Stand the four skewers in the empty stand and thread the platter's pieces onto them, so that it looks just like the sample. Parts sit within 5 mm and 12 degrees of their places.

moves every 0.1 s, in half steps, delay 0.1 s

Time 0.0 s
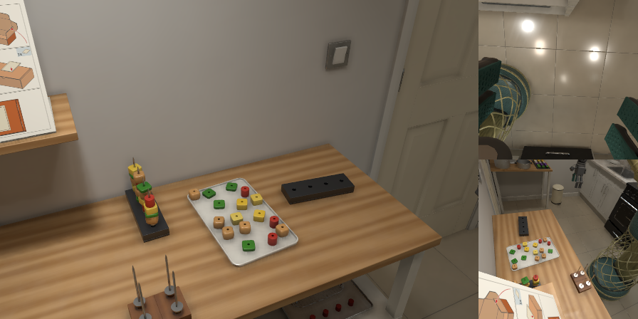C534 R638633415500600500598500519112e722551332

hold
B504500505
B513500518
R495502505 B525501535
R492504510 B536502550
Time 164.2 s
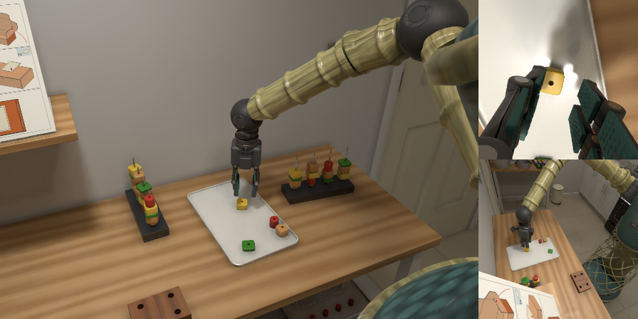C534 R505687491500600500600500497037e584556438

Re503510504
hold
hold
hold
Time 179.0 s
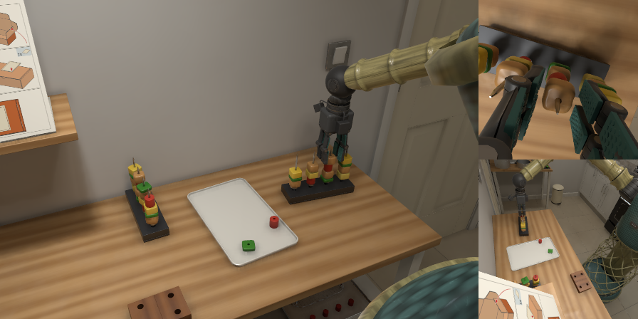C534 R569671514500600500596500530040e639558432

R500480498
R497460496
R485440485500502500500
R469430467500504500500e504464479
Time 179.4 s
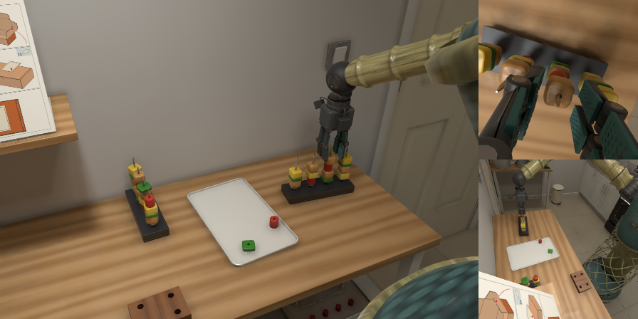C534 R569665513500600500596500529040e639554430

R449446447500506500500e495464483
R434476431500508500500e479464488
R424496425500508500500e468466492
R424508425498506500500e463472497
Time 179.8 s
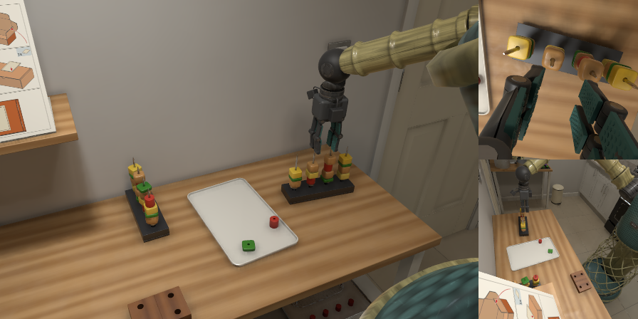C534 R557656501500600501597500525040e636546427

R427518427498506500500e459478500
R429528428498506500500e454484503
R431538430500506500500e450488506
R434544431500508500500e445490509
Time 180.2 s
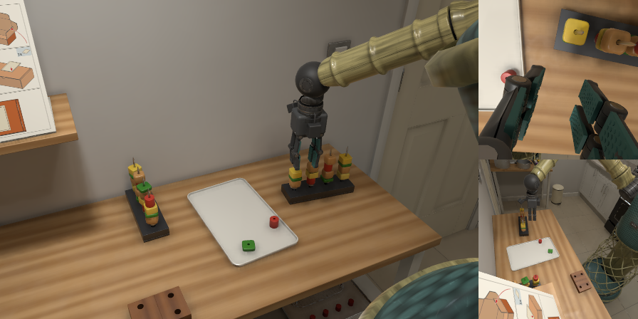C534 R542661485500600500598500520040e626541427

R434548433498508502500e441494510
R434550433498506502500e435498511
R434550433500506500500e431498510
R434550433500506500500e426500508
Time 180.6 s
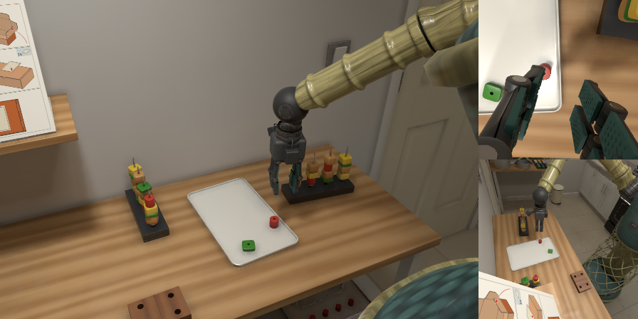C534 R528672471500600500599500515040e611540429

R434550433500506502500e423500505
R436548433500506502500e421502503
R443542440500506500500e427504502
R451536448498506500500
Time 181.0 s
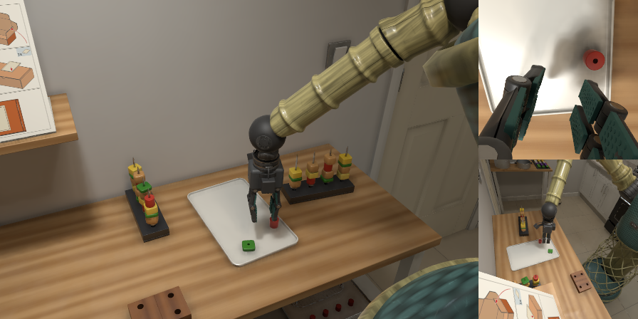C534 R514683456500600501599500510040e593540430

R464528464
R478516480500502502500
R492506489
hold
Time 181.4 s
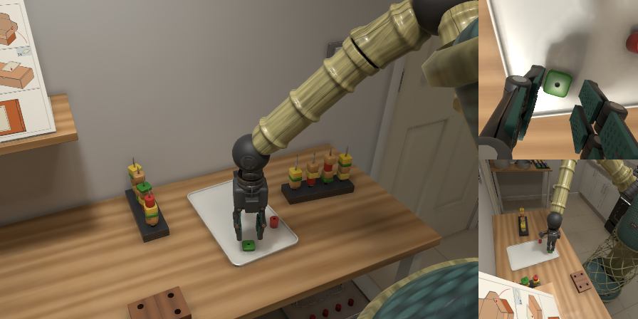C534 R508688450500600500600500507040e586541429

hold
hold
hold
hold
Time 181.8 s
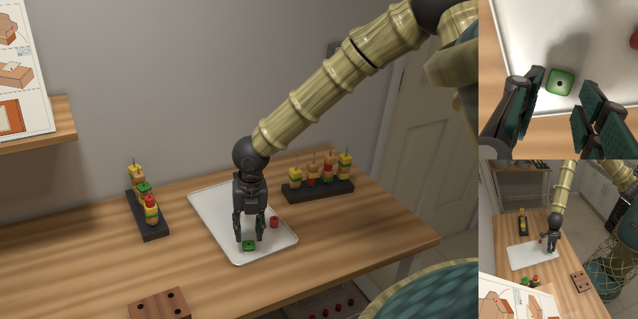C534 R508688449500600500600500507040e586541429

R500512502
R503528504
R502542502
R500546500500498500500e482528514
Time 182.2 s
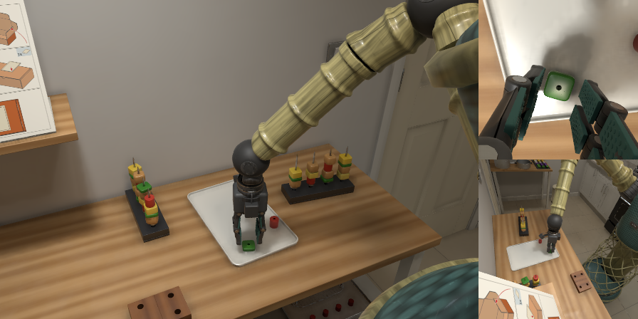C534 R508693450500600500600500507040e583544431

R500536500e488524513
R502520500500500500500e491514508
R500506500
hold
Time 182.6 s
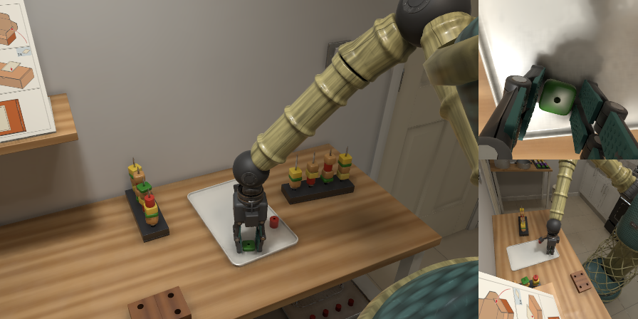C534 R508699450500600500600500508040e581547432

R500500498
hold
hold
hold
R498500498500500500491
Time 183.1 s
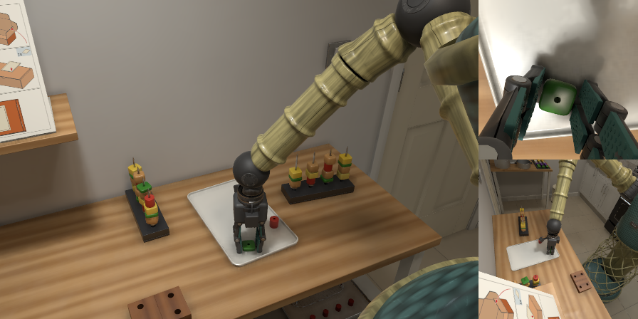C534 R508699450500600500600500508040e581547432

hold
R500500500
hold
R500488500
R500470500
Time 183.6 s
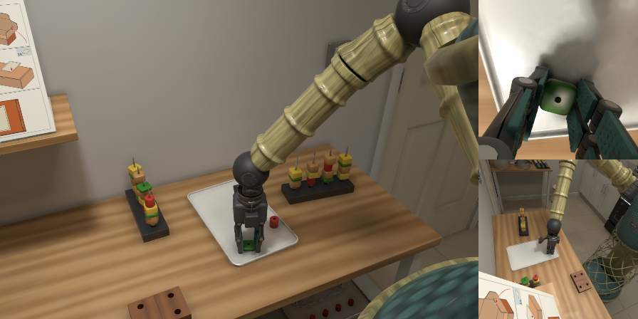C534 R508699450500600500600500508032e582546432

R505446507500498500500
R516424519500496500500e558470487
R530418537500494500500e578476491
R546428556500494500500e585488496
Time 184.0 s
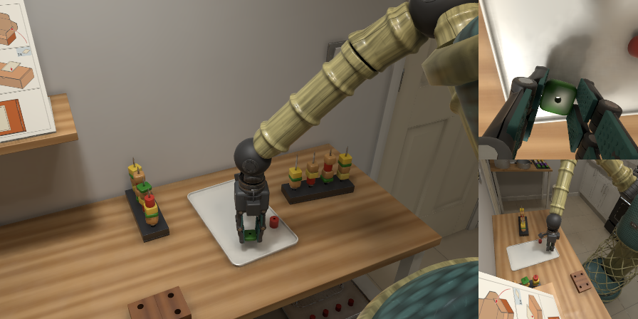C534 R510686453500600500599500510032e593540430

R552440567500494500500e579496499
R555446573500492498500e575502498
R555446575500492498500e571504496
R557446572500492500500e564506496
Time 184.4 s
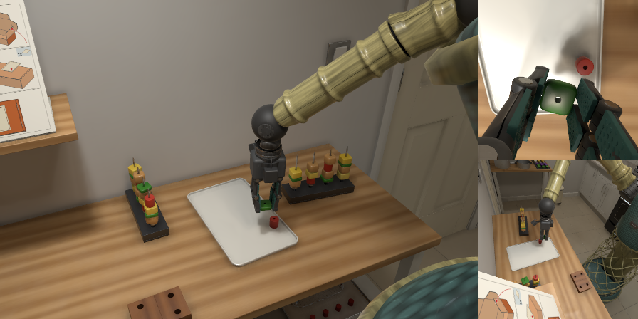C534 R521673468500600500599500516032e610540429

R555448573500494500500e558504495
R555448573500494498500e554506496
R557452574502492498500e549512499
R558460576502492500500
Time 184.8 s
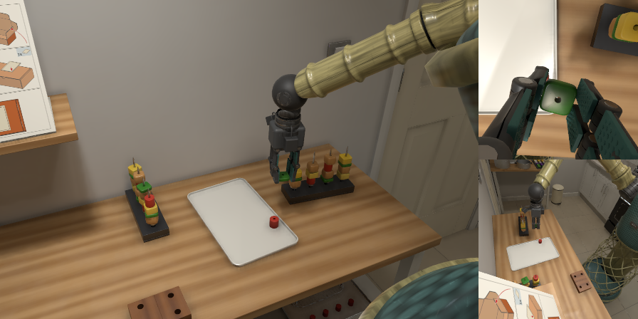C534 R534661484500600499598500521032e623542428

R560472580502492500500
R563482583500492498500e530526506
R560490578500494498500e527532511
R554496569502494500500
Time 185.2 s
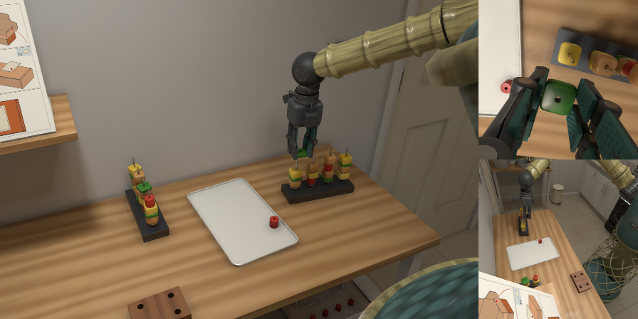C534 R547656502500600499596500527032e630548430

R543498555
R527498535502498500500
R512498518
hold
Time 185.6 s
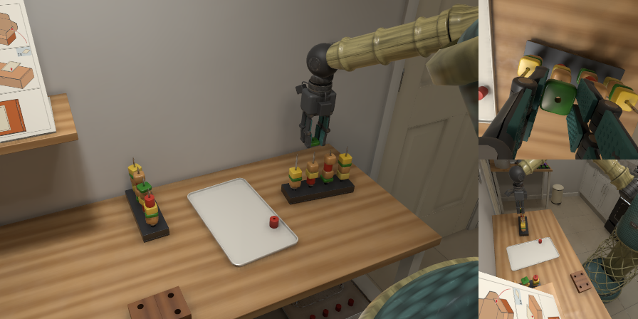C534 R555655512500600500596500529032e631551431

hold
hold
R502508491
R505518485
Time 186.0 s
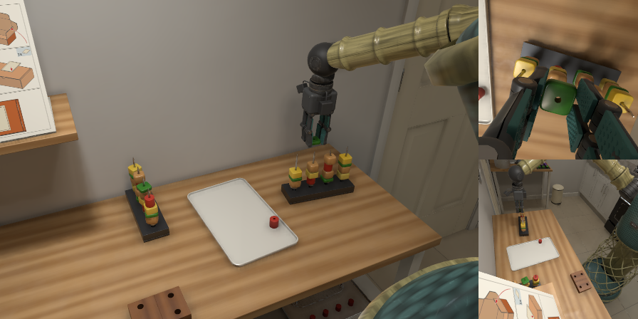C534 R555655512500600500596500529032e632551431

R505522483
R502520487
R501518494
R499518496e503512506
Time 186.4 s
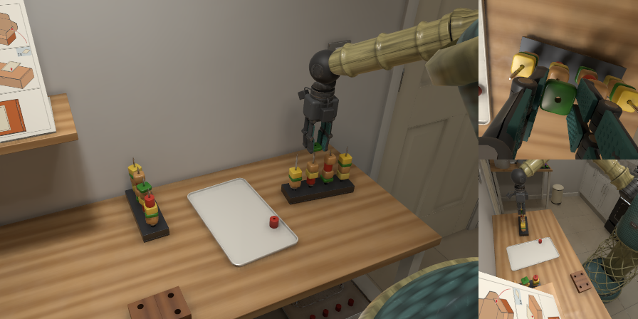C534 R557660510500600500596500529032e632552431

R500522498
R500528500
R498534498
R498538498
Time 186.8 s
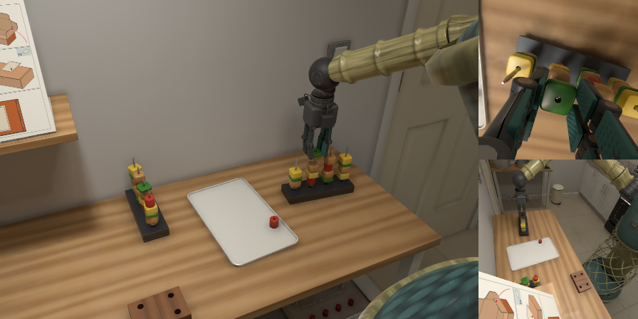C534 R557666510500600500596500529032e632554433

R500528498
R500514500
R500506498
hold
